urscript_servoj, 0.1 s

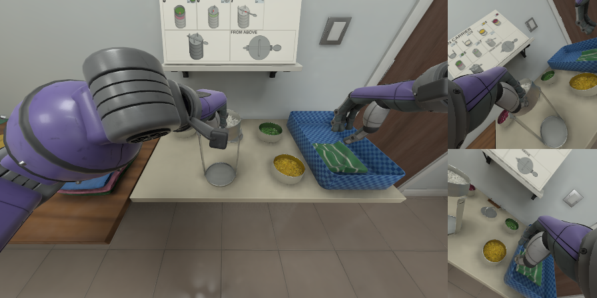R joints 80 69 -18 131 68 -91 41, 469 -273 1042, 13 1 -99, 99 8 13, 24, tips 15 27 124, 21 66 125, 4 66 126, -13 67 122. L joints 101 32 -55 136 37 -96 59, 485 13 1036, 35 -11 -93, -86 34 -37, 0, tips 17 -41 123, 21 -55 125, 5 -51 124, -12 -52 122. Torso joints 356. Base. Head 0 42. Camera 191 0 1242, 74 0 -67, 0 -100 0
servoj([1.3905, 1.2078, -0.3131, 2.2928, 1.1805, -1.5956, 0.7221]) # right
rq_move(191) # right
set_thumb([0.015, 0.027, 0.124]) # right
set_index([0.021, 0.066, 0.125]) # right
set_middle([0.004, 0.066, 0.126]) # right
set_ring([-0.013, 0.067, 0.122]) # right
servoj([1.7702, 0.5605, -0.9653, 2.3716, 0.6432, -1.6830, 1.0307]) # left
rq_move(255) # left
set_thumb([0.017, -0.041, 0.123]) # left
set_index([0.021, -0.055, 0.125]) # left
set_middle([0.005, -0.051, 0.124]) # left
set_ring([-0.012, -0.052, 0.122]) # left
set_torso([0.356])
set_base([0.000, 0.000, 0.0000])
set_head([0.0016, 0.7341])

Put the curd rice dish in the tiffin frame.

rq_move(189) # right
set_middle([0.004, 0.067, 0.126]) # right
set_ring([-0.013, 0.066, 0.121]) # right
servoj([1.6738, 0.5921, -1.0227, 2.3966, 0.5293, -1.6238, 1.0375]) # left
set_thumb([0.016, -0.077, 0.102]) # left
set_index([0.018, -0.027, 0.109]) # left
set_middle([0.005, -0.045, 0.122]) # left
set_ring([-0.011, -0.044, 0.118]) # left
